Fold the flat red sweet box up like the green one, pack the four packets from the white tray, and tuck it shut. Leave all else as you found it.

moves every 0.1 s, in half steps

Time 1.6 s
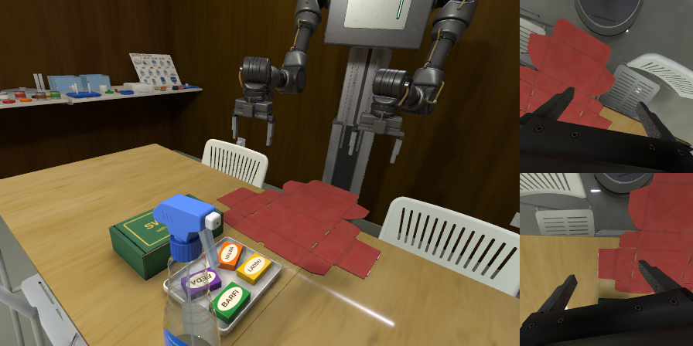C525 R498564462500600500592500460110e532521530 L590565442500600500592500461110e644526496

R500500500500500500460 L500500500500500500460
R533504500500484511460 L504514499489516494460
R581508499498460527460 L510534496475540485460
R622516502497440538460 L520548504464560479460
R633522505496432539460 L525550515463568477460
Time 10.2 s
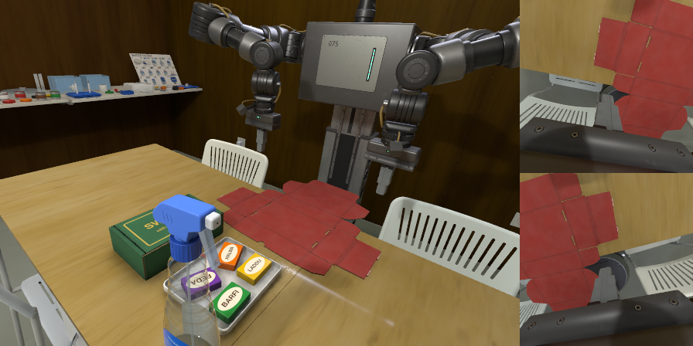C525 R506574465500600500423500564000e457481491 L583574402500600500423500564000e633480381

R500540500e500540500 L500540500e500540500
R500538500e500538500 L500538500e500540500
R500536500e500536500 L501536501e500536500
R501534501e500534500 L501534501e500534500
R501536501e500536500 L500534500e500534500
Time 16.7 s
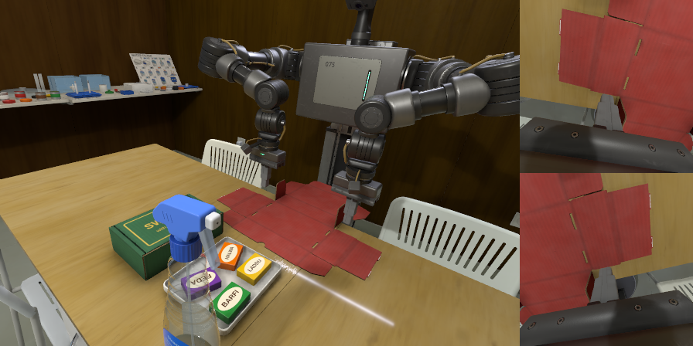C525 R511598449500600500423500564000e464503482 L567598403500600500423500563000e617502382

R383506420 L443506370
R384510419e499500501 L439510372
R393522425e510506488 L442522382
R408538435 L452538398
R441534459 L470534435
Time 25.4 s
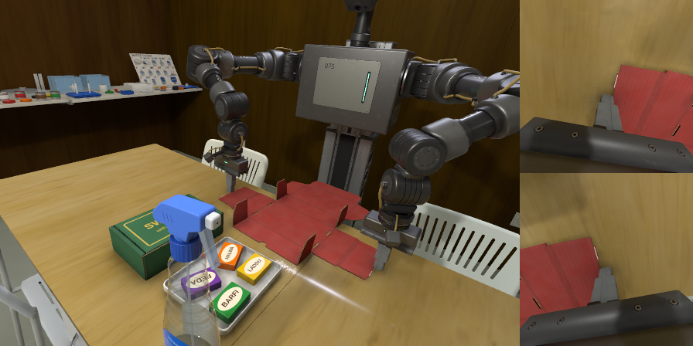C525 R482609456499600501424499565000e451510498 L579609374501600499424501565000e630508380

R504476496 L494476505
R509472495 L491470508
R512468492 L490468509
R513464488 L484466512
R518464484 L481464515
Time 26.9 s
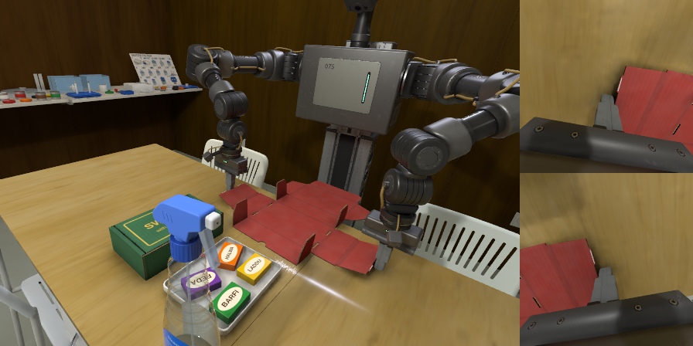C525 R482609456500600500424500565000e451510499 L579609374500600500424500565000e631508380

R515478489 L485478511
R513458491 L487458512
R519440485 L481440518
R525434480 L476434522
R534430472 L468430527
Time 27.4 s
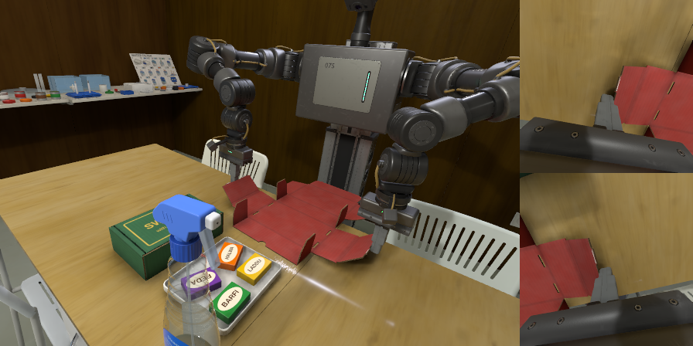C525 R486597453500600500424500565000e452503496 L575598377500600500424500565000e630502380

R541430465e528450469 L460428534
R550432457e543432458 L450432543
R551444455e547436457 L449444545
R525474480 L476476522
R490510509 L512510492
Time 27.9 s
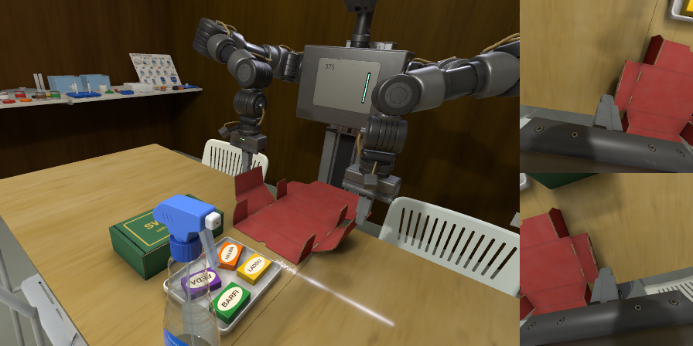C525 R495585445500600500424500565000e461491488 L566585385500600500424500565000e623494382

R463536531 L535536470
R455544536 L542544463e536522492
R453538541 L544540459e537518493
R458520537500502500500 L543520461500498500500
R482466516500516497500 L515464469500484503500
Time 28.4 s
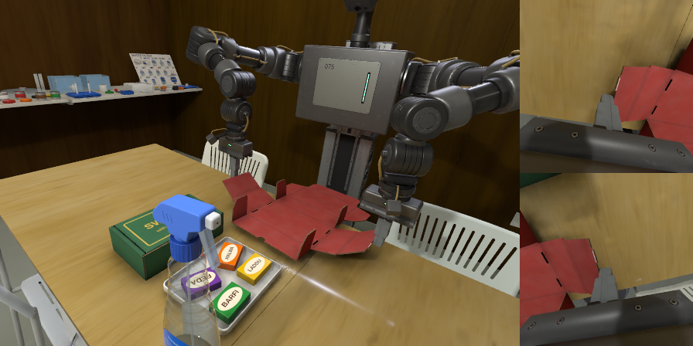C525 R485594454500600500424500565000e453496497 L576594376500600500424500565000e631498381

R513416491500534494500 L481414479500466506500
R554420458500562489500 L434418487498438510500
R583462434501586483500 L401458490498412513500
R595496417501602480500e541522438 L380492488499398514500
R596504412502604479500 L375500485499396514500
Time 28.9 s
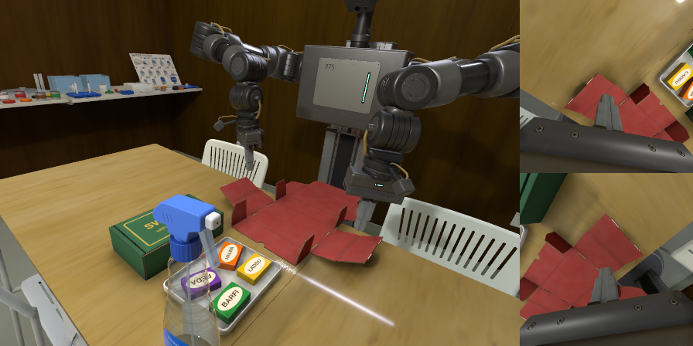C525 R498581443510600497470505595000e457493492 L560581372492600497401493515000e623495382

R598502415502606479500 L376496487498394515500e403508522
R601498418501606480500 L380492491498394515500e400498530
R600498416501606480500 L380492488496394517500e391504538
R592500420501600480500 L387496487498400515500
R559500446501566486500 L425498490500434511500
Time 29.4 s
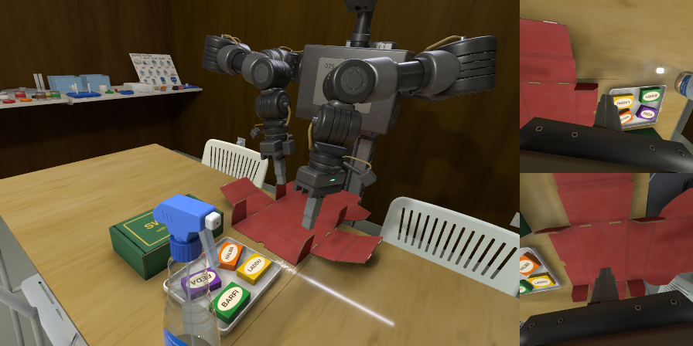C525 R523582421520597485560500580000e469501478 L529580369487598486432481429000e598497390

R526500476500530494500 L469500496
L496498498499494501500
hold
hold
hold
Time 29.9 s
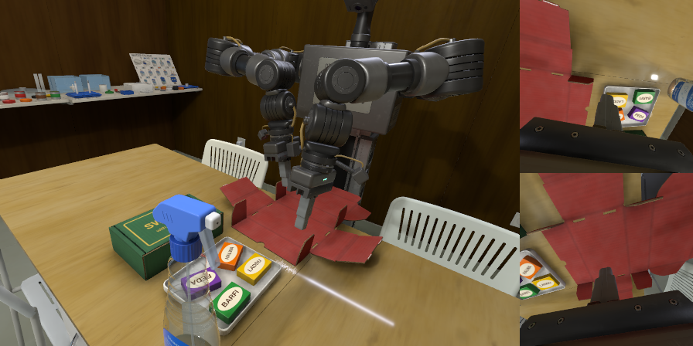C525 R525582420520597483565500576000e471503476 L527580368487598484437480425000e594498391

hold
R499500501
L500500500
hold
R499500501
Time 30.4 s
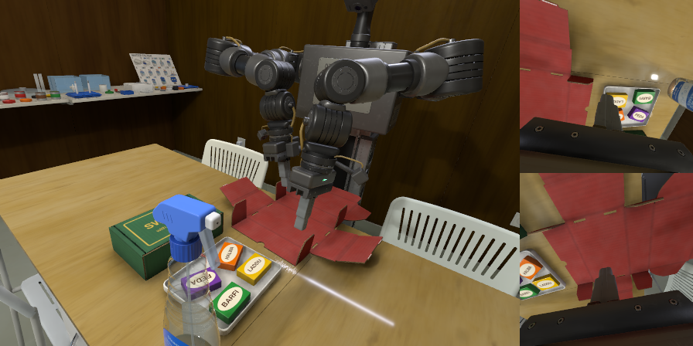C525 R525582420520597483565500576000e471503476 L527580368487598484437480425000e594498391

hold
hold
R516556482500500500540 L501538501
R530612467500500500540 L500580503
R530640467500500500540 L500608500500502500500
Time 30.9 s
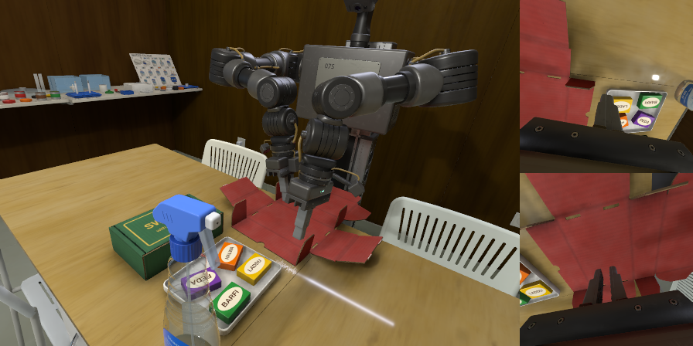C525 R528595416520597484565499576020e475510473 L527589369487598484437480425000e593503391

R518626475499502501539 L499604499
R509594492e523556490 L501574504
R503558500e511536498 L504540510
R500526503e503514500 L508510509
Re503518500 L510498507
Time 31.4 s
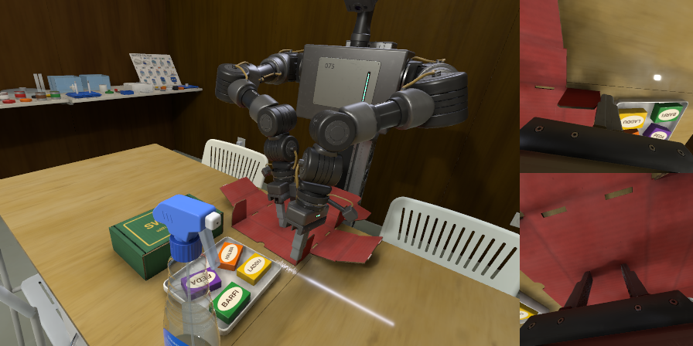C525 R530608414520596482565501576052e479521470 L528602370486598484436479426000e593513391

R500528503 L511488509
L514478515
L516472518
L520472522
L523474525506500495500
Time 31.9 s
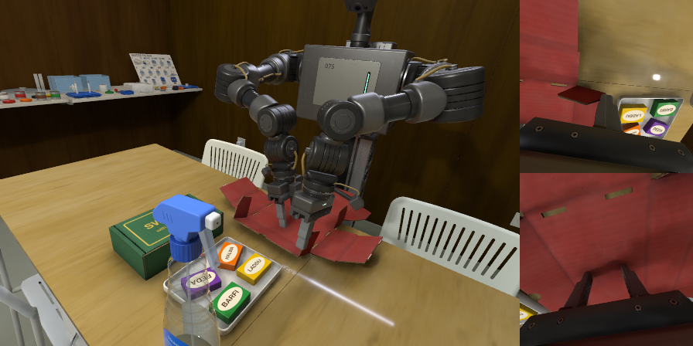C525 R530608414520596483565500576052e479521470 L531596374486598483436478426000e597510389

L527476529510500491500
L533482535513500488500e509478495
L537488540515500489500e510470496
L538498541516500488500e507468499
L538508541515500486500e501474501
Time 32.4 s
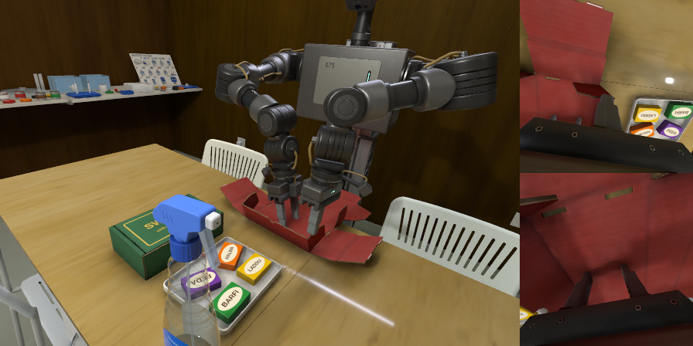C525 R530608414520596483565500576052e479521470 L538592381492599492435489425000e600504388

L535516538515500486500e496482504
L534514537513500488500
L538484541513500488500
L546454550513500488500e520450498
L564454569512500489500e534448493
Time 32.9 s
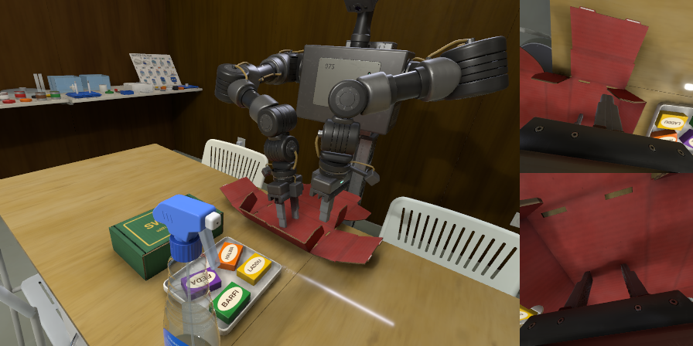C525 R530608414520596483565500576052e479521470 L548588394502600503435504424000e602498388

L580474590510500491500e547466486
L591492601510500491500e546488485
L592496603512500492500e539478492
L591502604512500492500e528482495
L585516598510500491500e519500494
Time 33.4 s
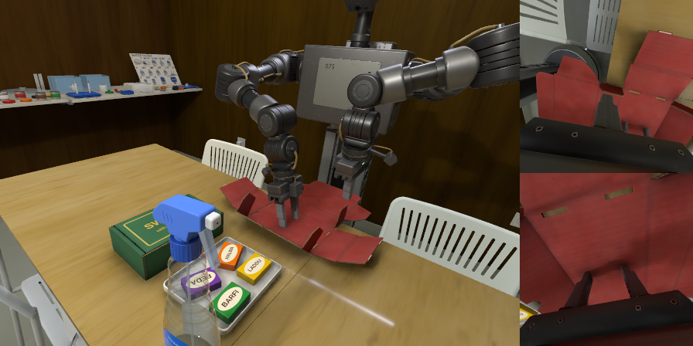C525 R530608414520596483565500576052e479521470 L568586416508599510435513425000e611491385

L557558565510500491500e496546493
L523596525510500491500e483576491
L501590499
L495554491
L492516488
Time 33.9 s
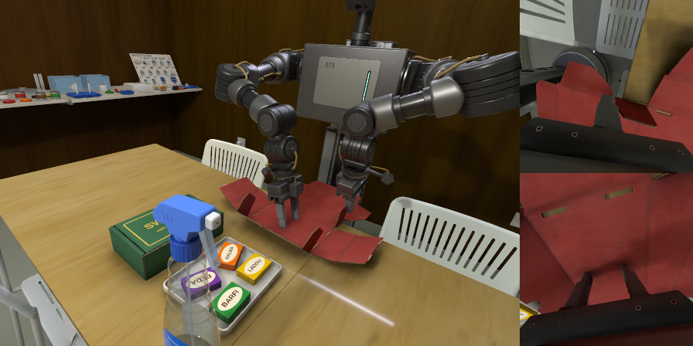C525 R530608414520596483565500576052e479521470 L575602424514598516436521426000e609504384

L488498487
L485484484501500499500
L482476481503500497500
L482472478506500497500
L480470475509500495500
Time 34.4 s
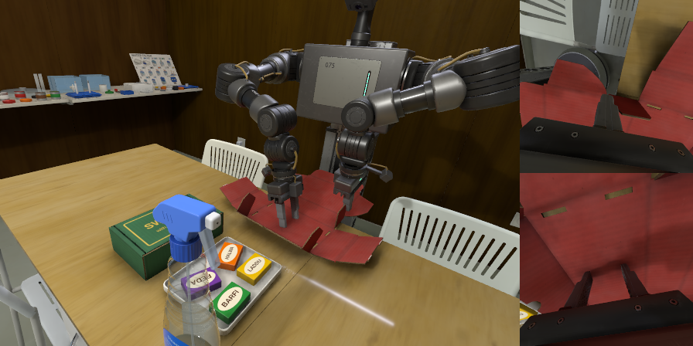C525 R530608414520596483565500576052e479521470 L572598421515597518437524427000e609501385

L474470469510500493500
L469474463510500491500
L463480458512500489500
L461486455513500488500
L458496452513500488500
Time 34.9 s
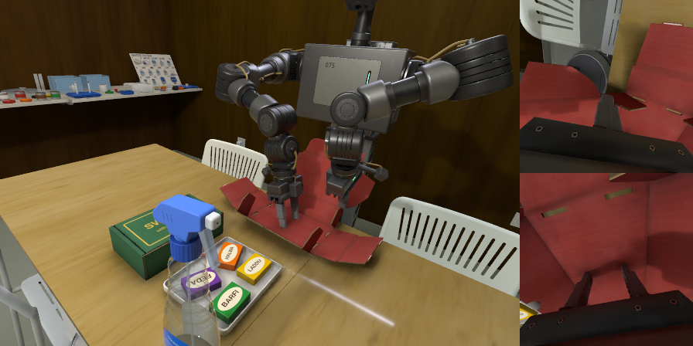C525 R530608414520596483565500576052e480521470 L565592413525592529439538430000e603497387

L458506452513500488500
L462516456510500491500
L470520465
L492508488493500507500
L514490512479500519500
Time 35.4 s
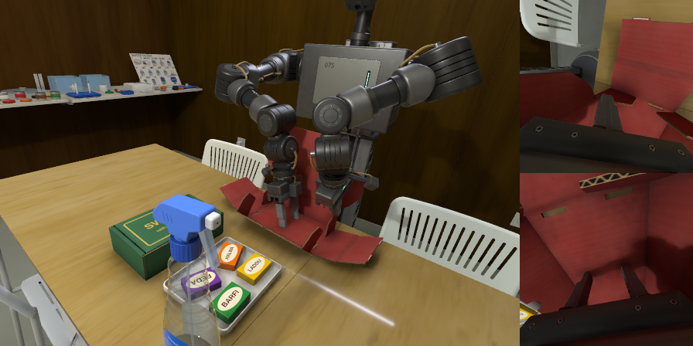C525 R530608414520596482565500576052e480521470 L559592406528591531440542431000e592499392

L530474529469500528500e599456460
L530466532463498534500
L515462519465498533500
L499464501469500528500
L493478493482500516500
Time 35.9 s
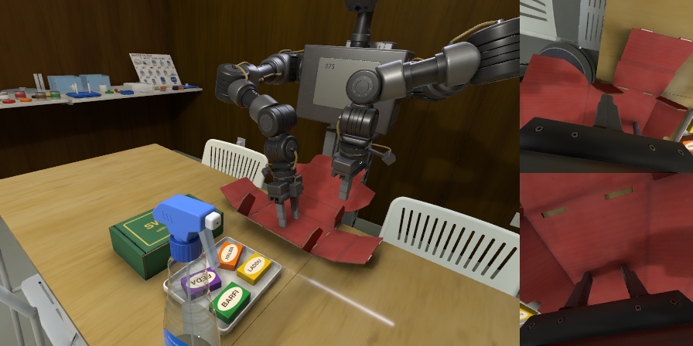C525 R530608414520596483565500576052e479521470 L563584411503600504435505424000e611489386

L495492494
L497502494500500500500
hold
hold
L499502499500500500540
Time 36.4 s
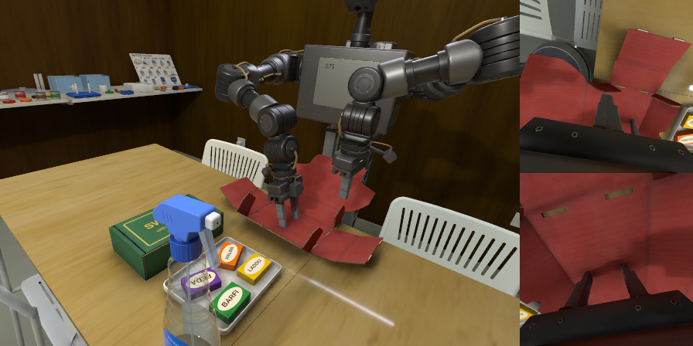C525 R530608414520596483565500576052e479521470 L563584411502600502435503424000e612488386

L499502499500500500540
L499502499500500500540
L499502496501500499540
L499502496501500499540
L497502497500500500540
